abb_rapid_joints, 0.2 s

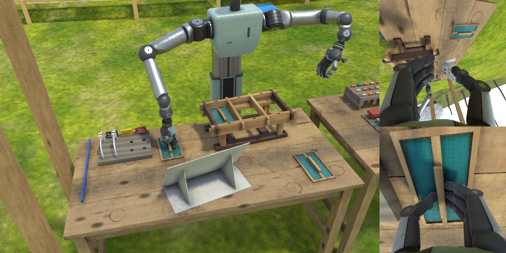R joints 77 70 -122 89 -46 -4 18, 406 -500 27, 0 0 -100, -2 100 0, 13, tips 0 -19 145, 23 12 146, 0 12 147, -23 12 147. L joints 131 95 -117 112 -76 24 -65, 454 405 381, 30 -49 -82, 95 8 29, 34, tips 0 27 145, 23 -25 146, 0 -25 147, -23 -25 147. Torso joints 829. Base. Camera 1926 -598 1251, -80 12 -59, 19 98 -6
T_ROB_R: MoveAbsJ [77.3,69.5,-122.2,88.7,-45.8,-3.5,17.8], vmax, fine, tool0;
T_ROB_R: g_MoveTo 12.6;
T_ROB_R: Set_thumb [0.0,-18.6,145.2];
T_ROB_R: Set_index [23.0,11.7,146.4];
T_ROB_R: Set_middle [0.0,11.7,147.0];
T_ROB_R: Set_ring [-23.0,11.9,147.1];
T_ROB_L: MoveAbsJ [130.7,94.8,-116.8,112.1,-75.6,24.2,-65.4], vmax, fine, tool0;
T_ROB_L: g_MoveTo 33.9;
T_ROB_L: Set_thumb [0.0,26.8,144.6];
T_ROB_L: Set_index [23.0,-24.6,146.4];
T_ROB_L: Set_middle [0.0,-24.8,146.7];
T_ROB_L: Set_ring [-23.0,-25.3,146.7];
Set_torso [829.1];
Set_base [0.0,0.0,0.0];

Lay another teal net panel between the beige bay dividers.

T_ROB_R: g_MoveTo 0.0;
T_ROB_R: Set_thumb [0.0,-18.4,145.5];
T_ROB_R: Set_index [23.0,12.1,145.9];
T_ROB_R: Set_middle [0.0,6.4,146.9];
T_ROB_R: Set_ring [-23.0,11.6,146.9];
T_ROB_L: g_MoveTo 34.1;
T_ROB_L: Set_thumb [0.0,26.9,144.5];
T_ROB_L: Set_index [23.0,-24.7,146.3];
T_ROB_L: Set_middle [0.0,-24.8,146.6];
T_ROB_L: Set_ring [-23.0,-25.4,146.6];
